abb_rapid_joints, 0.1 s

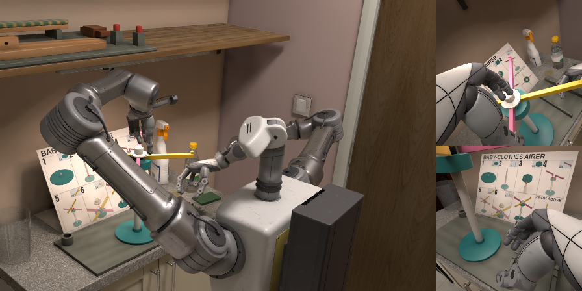R joints 74 101 -83 127 -74 21 -141, 477 -219 144, -7 61 -79, 99 12 1, 46, tips 14 20 134, 26 81 135, 7 82 135, -11 44 71. L joints 132 58 -96 101 -65 54 -135, 504 -31 366, -7 -15 -99, -88 48 -1, 69, tips 12 -8 134, 26 -93 135, 6 -93 135, -11 -44 71. Torso joints 636. Base. Camera -482 1005 922, 53 -77 -36, -80 -59 8
T_ROB_R: MoveAbsJ [73.6,100.9,-83.1,127.1,-74.1,21.2,-140.7], vmax, fine, tool0;
T_ROB_R: g_MoveTo 45.7;
T_ROB_R: Set_thumb [13.5,19.7,133.7];
T_ROB_R: Set_index [26.1,81.4,135.1];
T_ROB_R: Set_middle [7.2,81.7,134.9];
T_ROB_R: Set_ring [-11.1,43.7,71.2];
T_ROB_L: MoveAbsJ [131.6,57.6,-95.8,101.3,-65.1,54.1,-134.5], vmax, fine, tool0;
T_ROB_L: g_MoveTo 68.7;
T_ROB_L: Set_thumb [11.6,-8.1,134.1];
T_ROB_L: Set_index [26.0,-93.0,135.3];
T_ROB_L: Set_middle [6.5,-93.1,135.1];
T_ROB_L: Set_ring [-10.7,-43.6,70.7];
Set_torso [636.4];
Set_base [0.0,0.0,0.0];

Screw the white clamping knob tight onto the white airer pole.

T_ROB_R: MoveAbsJ [72.7,104.8,-81.9,128.5,-67.8,22.7,-147.2], vmax, fine, tool0;
T_ROB_R: g_MoveTo 45.8;
T_ROB_R: Set_thumb [13.6,19.8,133.7];
T_ROB_R: Set_index [26.1,81.6,135.1];
T_ROB_R: Set_ring [-11.1,43.7,71.3];
T_ROB_L: MoveAbsJ [128.7,65.7,-92.4,108.7,-59.8,51.6,-135.9], vmax, fine, tool0;
T_ROB_L: g_MoveTo 69.4;
T_ROB_L: Set_thumb [11.2,-7.7,134.1];
T_ROB_L: Set_index [26.1,-93.4,135.3];
T_ROB_L: Set_middle [6.4,-93.4,135.1];
T_ROB_L: Set_ring [-10.7,-43.6,71.6];
Set_base [0.0,-0.1,0.0];
